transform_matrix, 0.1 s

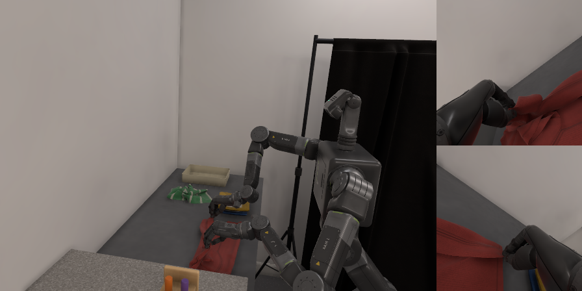R 522 -159 42, 37 -7 -93, 91 -19 37, 0, tips 12 42 124, 21 48 125, 5 51 127, -13 47 121, -28 49 109. L 484 147 88, 57 0 -82, -82 0 -57, 0, tips 16 -37 125, 23 -51 126, 7 -49 126, -13 -47 122, -28 -49 109. Base. Camera 307 1186 760, 15 -96 -26, -98 -17 6
right matrix: 0.202 0.909 0.365 0.522 0.979 -0.189 -0.071 -0.159 0.005 0.372 -0.928 0.042; gripper: 0.000; thumb: 0.012 0.042 0.124; index: 0.021 0.048 0.125; middle: 0.005 0.051 0.127; ring: -0.013 0.047 0.121; little: -0.028 0.049 0.109
left matrix: -0.004 -0.819 0.574 0.484 -1.000 0.005 0.000 0.147 -0.003 -0.574 -0.819 0.088; gripper: 0.000; thumb: 0.016 -0.037 0.125; index: 0.023 -0.051 0.126; middle: 0.007 -0.049 0.126; ring: -0.013 -0.047 0.122; little: -0.028 -0.049 0.109
base: 0.000 0.000 0.000

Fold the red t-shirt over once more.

right matrix: 0.203 0.909 0.363 0.518 0.979 -0.190 -0.071 -0.160 0.004 0.370 -0.929 0.039; thumb: 0.020 0.078 0.105; index: 0.019 0.027 0.114; middle: 0.005 0.037 0.119
left matrix: -0.003 -0.819 0.574 0.472 -1.000 0.004 0.001 0.147 -0.003 -0.574 -0.819 0.078; thumb: 0.020 -0.074 0.105; index: 0.018 -0.028 0.115; middle: 0.005 -0.037 0.119; ring: -0.013 -0.048 0.122
